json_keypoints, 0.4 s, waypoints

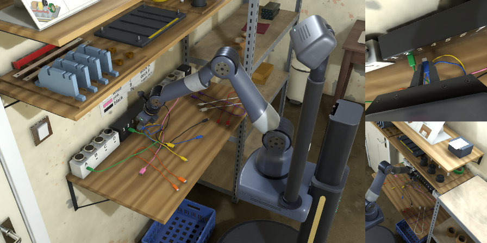R 659 92 972, 48 -2 -88, -4 -100 0, 16. Base. Camera -216 1256 2085, 39 -69 -60, -88 -48 -1
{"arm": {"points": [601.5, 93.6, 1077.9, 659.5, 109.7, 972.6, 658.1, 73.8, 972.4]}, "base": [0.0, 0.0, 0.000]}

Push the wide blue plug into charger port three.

{"arm": {"points": [611.0, 92.8, 1074.5, 669.5, 102.2, 969.6, 669.0, 82.2, 969.5]}}
